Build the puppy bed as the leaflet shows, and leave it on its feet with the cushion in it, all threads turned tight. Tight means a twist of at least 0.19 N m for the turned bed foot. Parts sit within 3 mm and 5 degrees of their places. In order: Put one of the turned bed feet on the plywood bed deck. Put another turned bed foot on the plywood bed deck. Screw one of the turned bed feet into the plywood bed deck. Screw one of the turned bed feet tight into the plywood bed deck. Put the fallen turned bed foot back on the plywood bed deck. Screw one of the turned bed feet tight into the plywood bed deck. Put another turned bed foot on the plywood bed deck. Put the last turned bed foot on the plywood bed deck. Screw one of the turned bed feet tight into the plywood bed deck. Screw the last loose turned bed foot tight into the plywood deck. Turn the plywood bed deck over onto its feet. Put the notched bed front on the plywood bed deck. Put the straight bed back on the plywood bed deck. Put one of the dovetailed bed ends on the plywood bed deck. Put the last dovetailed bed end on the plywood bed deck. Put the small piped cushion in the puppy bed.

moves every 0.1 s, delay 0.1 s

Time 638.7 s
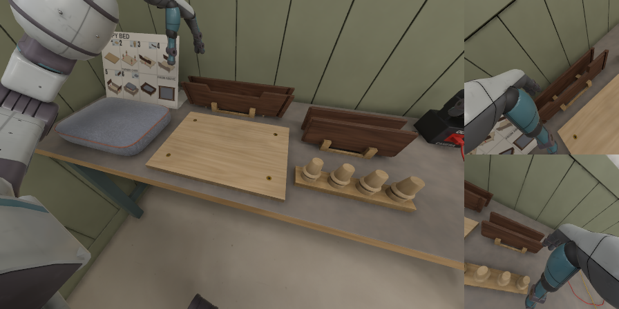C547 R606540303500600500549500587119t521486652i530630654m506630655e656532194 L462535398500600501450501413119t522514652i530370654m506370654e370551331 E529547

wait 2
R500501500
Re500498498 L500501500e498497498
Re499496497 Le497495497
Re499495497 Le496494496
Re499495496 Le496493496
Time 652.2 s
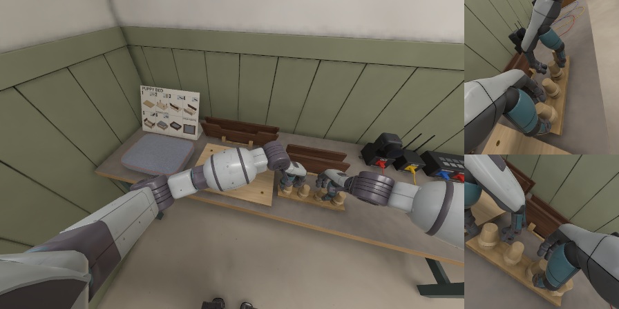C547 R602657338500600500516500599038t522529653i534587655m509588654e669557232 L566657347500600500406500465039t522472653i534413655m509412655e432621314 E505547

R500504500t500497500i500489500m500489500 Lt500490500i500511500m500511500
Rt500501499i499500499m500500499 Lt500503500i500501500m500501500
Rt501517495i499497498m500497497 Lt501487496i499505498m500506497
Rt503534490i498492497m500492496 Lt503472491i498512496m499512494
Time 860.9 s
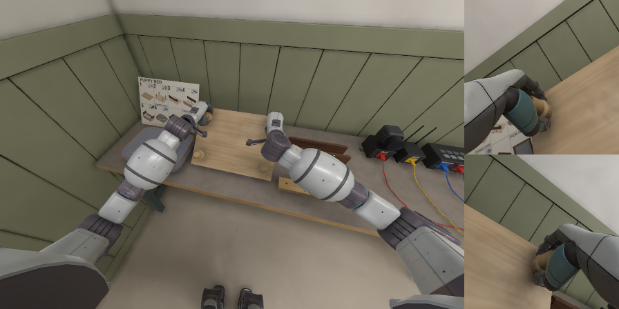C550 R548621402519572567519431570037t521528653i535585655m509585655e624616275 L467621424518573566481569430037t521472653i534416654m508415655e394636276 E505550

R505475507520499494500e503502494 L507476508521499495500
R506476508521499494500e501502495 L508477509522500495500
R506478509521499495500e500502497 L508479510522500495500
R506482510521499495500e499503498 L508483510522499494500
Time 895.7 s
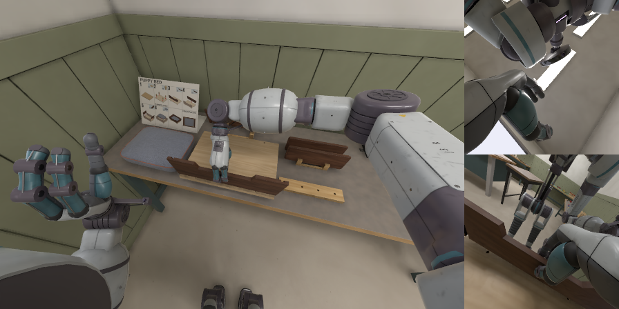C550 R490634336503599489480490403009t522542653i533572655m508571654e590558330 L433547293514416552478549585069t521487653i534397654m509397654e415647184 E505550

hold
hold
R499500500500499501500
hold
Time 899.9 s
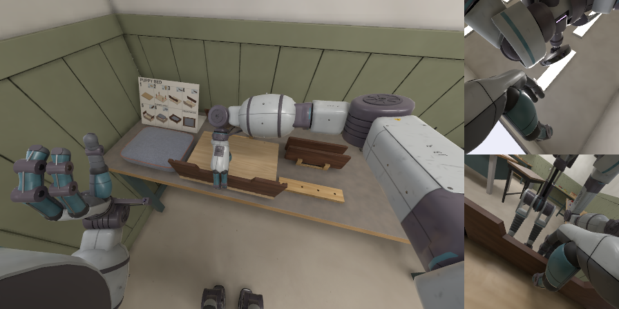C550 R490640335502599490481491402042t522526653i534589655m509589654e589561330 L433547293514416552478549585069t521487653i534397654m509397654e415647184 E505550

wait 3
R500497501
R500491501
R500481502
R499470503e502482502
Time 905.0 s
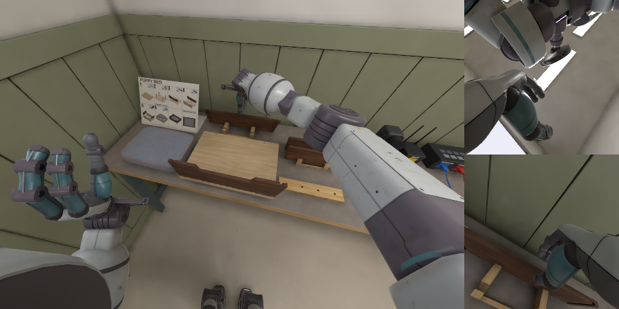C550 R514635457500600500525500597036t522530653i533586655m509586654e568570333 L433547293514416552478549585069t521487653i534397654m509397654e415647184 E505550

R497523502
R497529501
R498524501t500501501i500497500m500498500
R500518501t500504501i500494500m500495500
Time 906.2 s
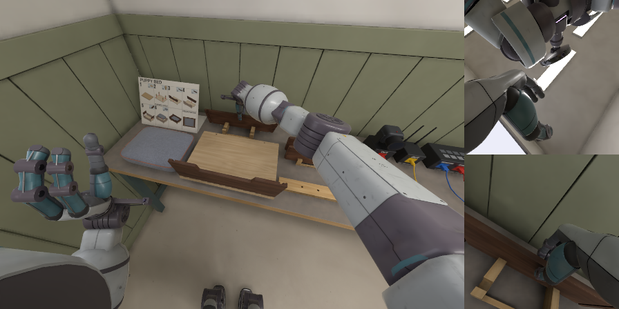C550 R512649458500600500525500597013t522539654i534572656m509573655e562576332 L433547293514416552478549585069t521487653i534397654m509397654e415647184 E505550

Rt500503499i500495499m500499500
Rt501518495i498489497m499494497
Rt503532489i497483494m499488494
Rt505541483i495478491m499483491
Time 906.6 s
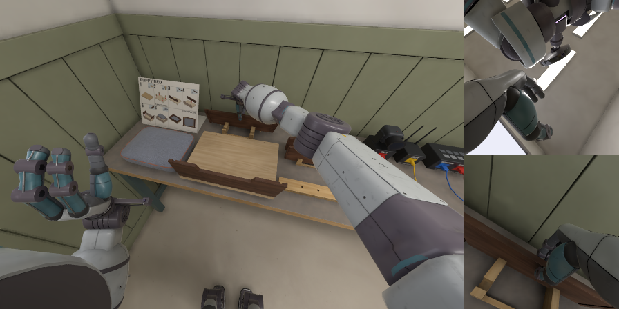C550 R512649458500600500525500597010t522541654i534571656m509572655e562576332 L433547293514416552478549585069t521487653i534397654m509397654e415647184 E505550

Ri495478490
Ri495477490m498483491
hold
R501500500
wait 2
R501489500
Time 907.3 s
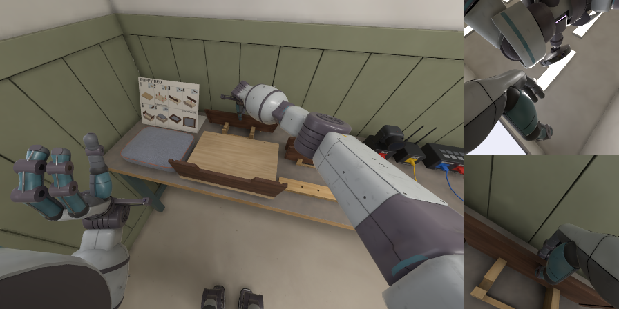C550 R513649457500600500525500597009t521541653i533571656m509571654e563576332 L433547293514416552478549585069t521487653i534397654m509397654e415647184 E505550

R501478499e509488502
R500463499e513481503
R498455495e515480503
R496456485e523484501
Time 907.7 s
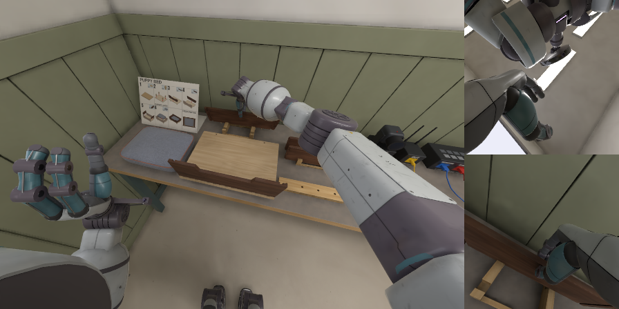C550 R513639457500600500525500597009t521541653i533571656m509571654e568570332 L433547293514416552478549585069t521487653i534397654m509397654e415647184 E505550

R492460474e530488498
R491465464e534491496
R490469456e534493494
R491475449e535495492
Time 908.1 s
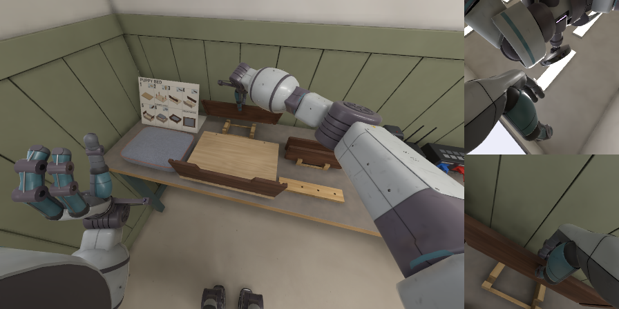C550 R510624446500600501525499597009t521541653i533571656m509572654e582567331 L433547293514416552478549585069t521487653i534397654m509397654e415647184 E505550

R494479445e535497490
R499488440498501500500e536501487
R503494439e535504485
R505502448e529506486
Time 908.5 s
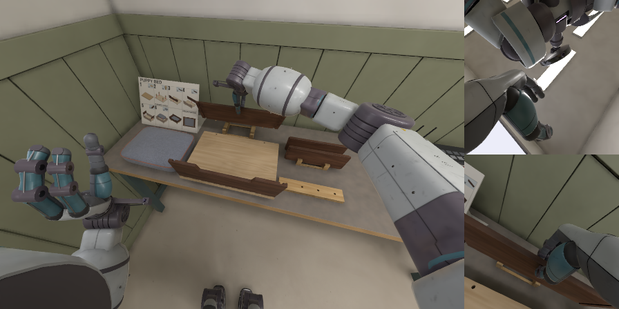C550 R508617423500600501525499597009t521541653i533571656m509571654e597567326 L433547293514416552478549585069t521487653i534397654m509397654e415647184 E505550

R504509462497500500500e520508489
R501514479e509508494
R499514492e502507497
R499509499499500500500e500504499
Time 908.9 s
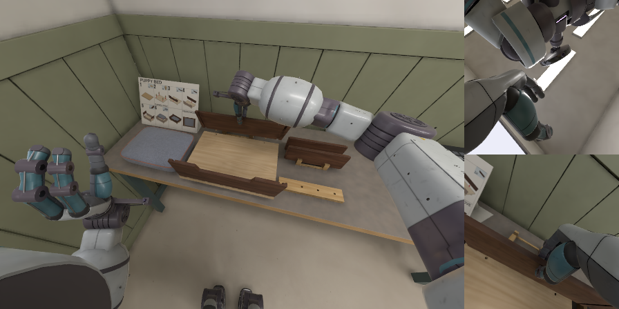C550 R510622409500600499525501597009t521541653i533571656m509572654e602570322 L433547293514416552478549585069t521487653i534397654m509397654e415647184 E505550

Re500501500
hold
hold
hold
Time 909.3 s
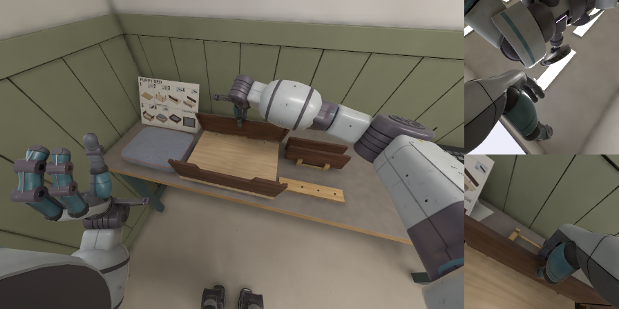C550 R510623409500600499525501597009t521541653i533571656m509572654e602571322 L433547293514416552478549585069t521487653i534397654m509397654e415647184 E505550

R500503501
R500507502
R500509502501500501500
R500506502
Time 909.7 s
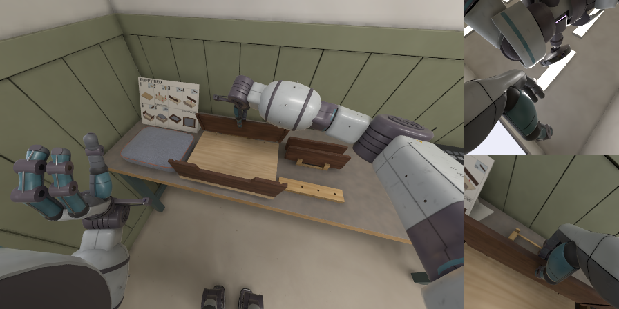C550 R510625410500600499525501597009t521541653i533571656m509572654e602572322 L433547293514416552478549585069t521487653i534397654m509397654e415647184 E505550

R501503501
R500500500
hold
hold
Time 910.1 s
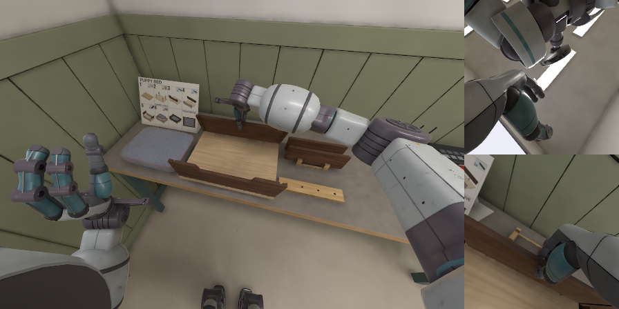C550 R509626410499600500525501597009t521541653i533571656m509572654e602573322 L433547293514416552478549585069t521487653i534397654m509397654e415647184 E505550

R500499499
R500500499501500500500
R500501499
R499501499
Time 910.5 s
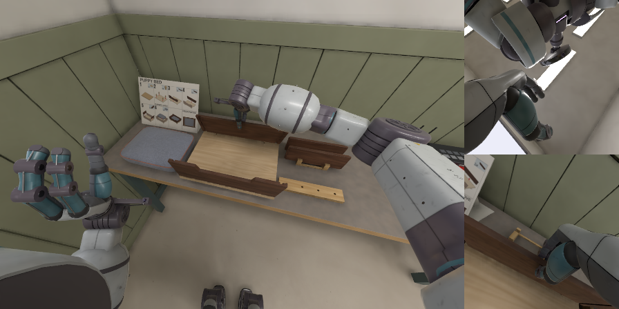C550 R509627410499600501525500597009t521541653i533571656m509572654e602573321 L433547293514416552478549585069t521487653i534397654m509397654e415647184 E505550

R499502500
R500503500
R500505500
R500505500
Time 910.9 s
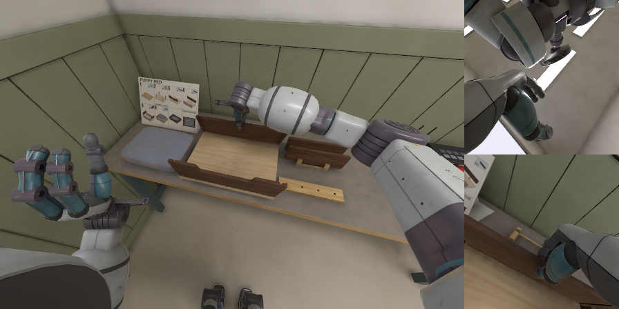C550 R509629410499600500525500597009t521541653i533571656m509572654e602574321 L433547293514416552478549585069t521487653i534397654m509397654e415647184 E505550

R500505499
R500504499
R500502499
R500501500
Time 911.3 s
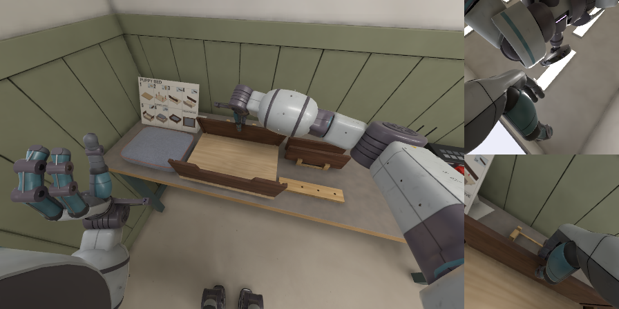C550 R509631410499600501525500597009t521541653i533571656m509571654e601576321 L433547293514416552478549585069t521487653i534397654m509397654e415647184 E505550

hold
hold
R500502499t505530488i498483493m499486493
Rt501510497i500494498m500495498
Rt500499500i499500500m499500500
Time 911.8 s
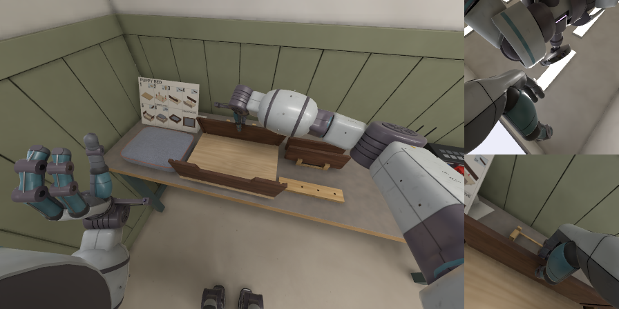C550 R509631410499600501525500597010t521541653i534571656m510572654e601576321 L433547293514416552478549585069t521487653i534397654m509397654e415647184 E505550

R500502500i499501500m499501500
Ri499501500m500501500
Rt500500499i500501500m500501500
Rt500498500i499503500m500503500
